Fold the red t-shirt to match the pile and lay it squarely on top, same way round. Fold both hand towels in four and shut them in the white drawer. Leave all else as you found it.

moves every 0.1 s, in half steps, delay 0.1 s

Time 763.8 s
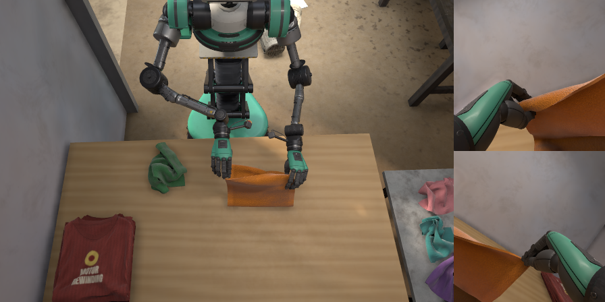C566 R497791353502573432501432427000t514545625i523548625m505551628r487547621l472549609e423776448 L558806348479570431477565573001t516459623i521443625m504443624r487447622l472445609e584810479

R499436524 L497446536e534488511
R499436524502500502500 L499444536502502500500e530488509
R499438524502500502500 L499444536e524492509
R499438526 L499444536502502500500
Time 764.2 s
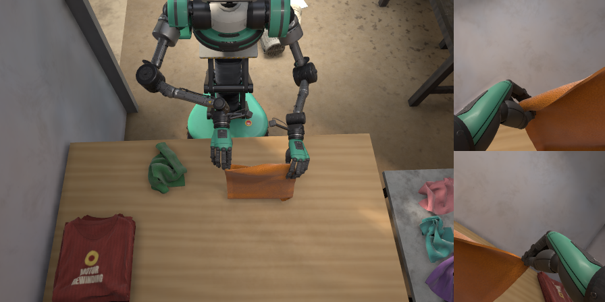C566 R497778357501574433502433426000t514545625i523548625m505551628r487547621l472549609e421771448 L558795355478570432478564574001t516459623i521443625m504443624r487447622l472445609e589808481

R499440528502500500500 L497444538
R499442532 L499442538502500500500
R497442532502500500500e492470498 L497444538502500500500
R497442532 L497444538
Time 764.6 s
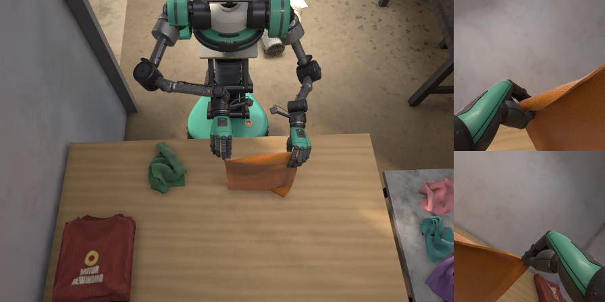C566 R497765364501575434501434425000t514545625i523548625m505551628r487547621l472549609e419766447 L558783364478571433478563574001t516459623i521443625m504443624r487447622l472445609e593806482

R497442534502500500500 L497446540502502500500
R499446536 L499446540
R497446536502502500500 L499446540
R497446538 L497446542502500500500
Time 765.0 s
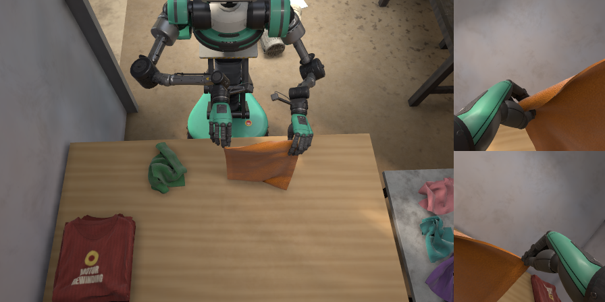C566 R497754371501576435501435424000t514545625i523548625m505551628r487547621l472549609e418761447 L557772372477572434478562575001t516459623i521443625m504443624r487447622l472445609e596804482

R499448540502500500500 L497448542
R497450542e496470500 L497448544502502500500
R497452542502500502500 L497452546
R497452546 L499452550
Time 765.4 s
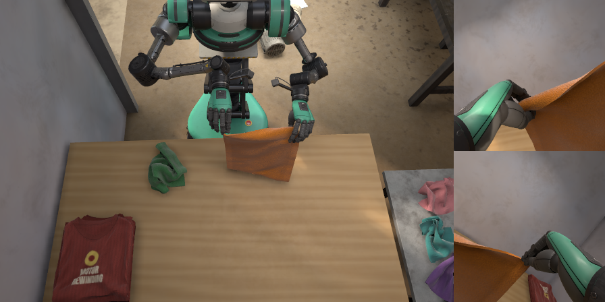C566 R496746378501576435501435424000t514545625i523548625m505551628r487547621l472549609e418756447 L557763379477572435478561576001t516459623i521443625m504443624r487447622l472445609e599801481

R499454548 L499456550
R497456550 L497456550
R497456550 L497458552
R497460552 L497460554500500498500
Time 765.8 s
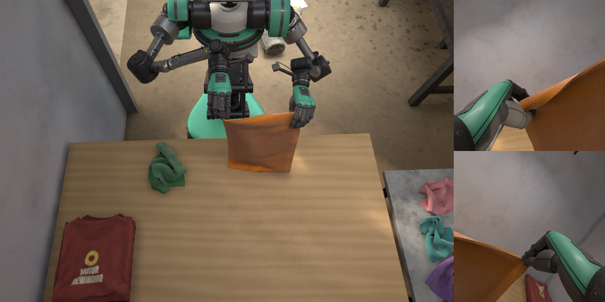C566 R496737387501576435501435424000t514545625i523548625m505551628r487547621l472549609e418752447 L556754389477572435478561576001t516459623i521443625m504443624r487447622l472445609e601798481

R497464554 L497464552
R497474548e500478502 L499472544e514484500
R497484536 L499482534
R500492520 L500492518
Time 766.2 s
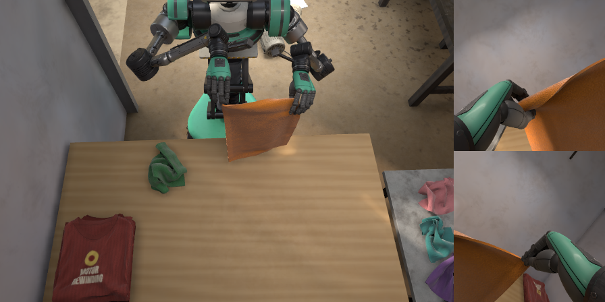C566 R495731397501576435501435424000t514545625i523548625m505551628r487547621l472549609e418748447 L556748399478572435478562576001t516459623i521443625m504443624r487447622l472445609e604796482

hold
L500500500
hold
hold
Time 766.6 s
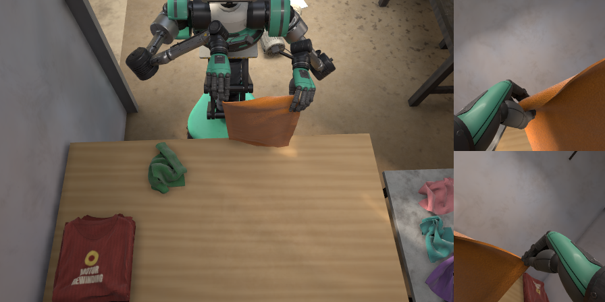C566 R495731397501576436501436424000t514545625i523548625m505551628r487547621l472549609e418748447 L556748399477572435479562576001t516459623i521443625m504443624r487447622l472445609e604796482

hold
hold
hold
hold
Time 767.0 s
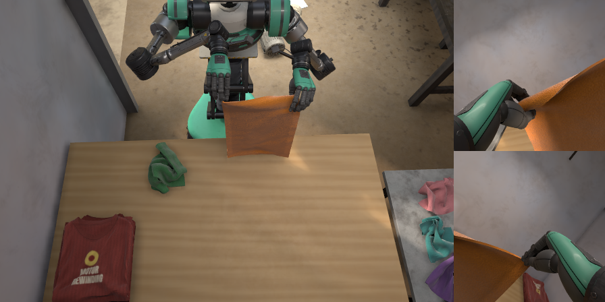C566 R495731397501576436501436424000t514545625i523548625m505551628r487547621l472549609e418748447 L556748399477572435479562576001t516459623i521443625m504443624r487447622l472445609e604796482

hold
hold
hold
hold
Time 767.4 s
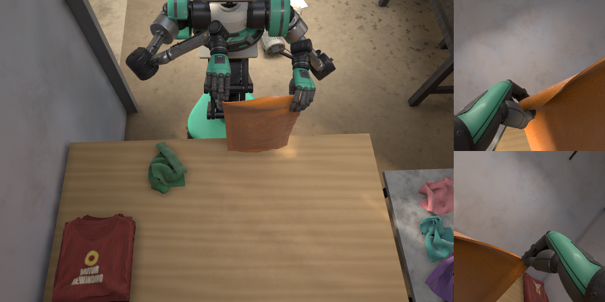C566 R495731397501576436501436424000t514545625i523548625m505551628r487547621l472549609e418748447 L556748399477572435479562576001t516459623i521443625m504443624r487447622l472445609e604796482

hold
hold
hold
hold
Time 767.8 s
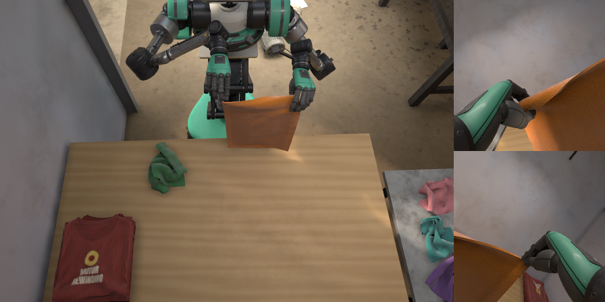C566 R495731397501576436501436424000t514545625i523548625m505551628r487547621l472549609e418748447 L556748399477572435479562576001t516459623i521443625m504443624r487447622l472445609e604796482

hold
hold
hold
hold
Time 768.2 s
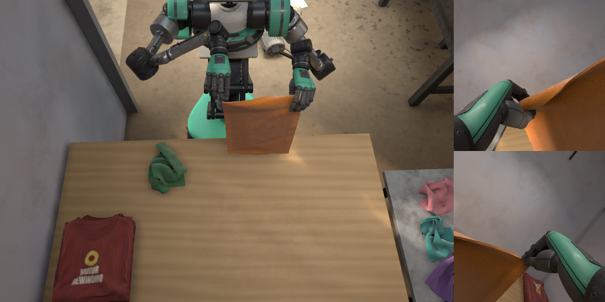C566 R495731397501576436501436424000t514545625i523548625m505551628r487547621l472549609e418748447 L556748399477572435479562576001t516459623i521443625m504443624r487447622l472445609e604796482

hold
hold
hold
hold
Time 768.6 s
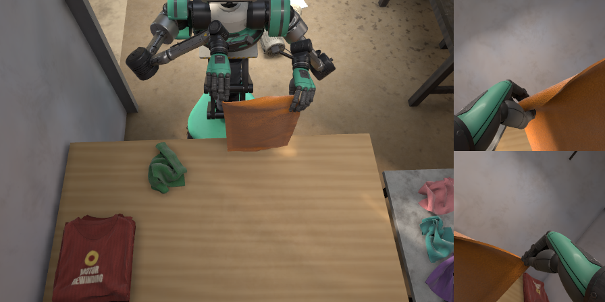C566 R495731397501576436501436424000t514545625i523548625m505551628r487547621l472549609e418748447 L556748399477572435479562576001t516459623i521443625m504443624r487447622l472445609e604796482

hold
hold
hold
hold
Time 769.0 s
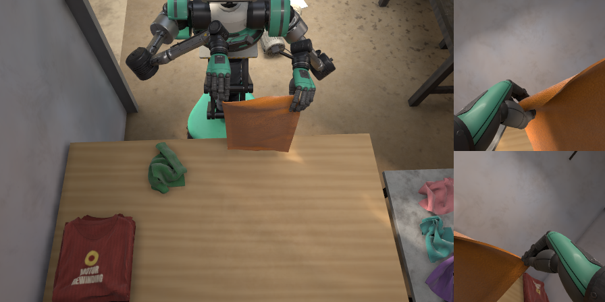C566 R495731397501576436501436424000t514545625i523548625m505551628r487547621l472549609e418748447 L556748399477572435479562576001t516459623i521443625m504443624r487447622l472445609e604796482

hold
hold
hold
hold
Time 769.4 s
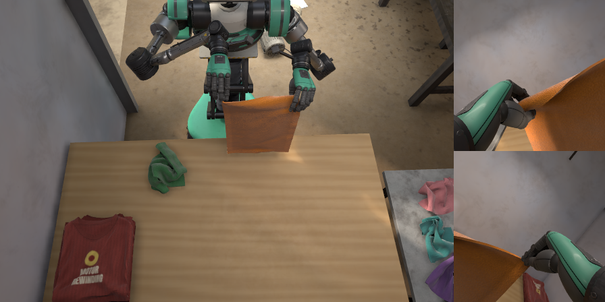C566 R495731397501576436501436424000t514545625i523548625m505551628r487547621l472549609e418748447 L556748399477572435479562576001t516459623i521443625m504443624r487447622l472445609e604796482

hold
hold
hold
hold
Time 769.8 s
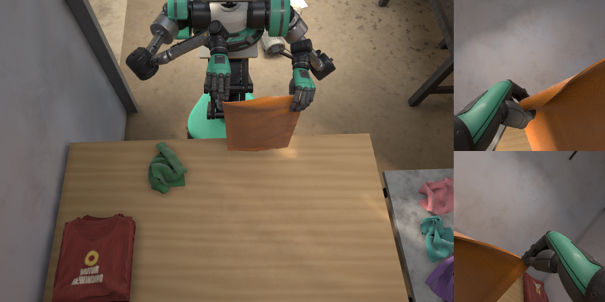C566 R495731397501576436501436424000t514545625i523548625m505551628r487547621l472549609e418748447 L556748399477572435479562576001t516459623i521443625m504443624r487447622l472445609e604796482

hold
hold
hold
hold
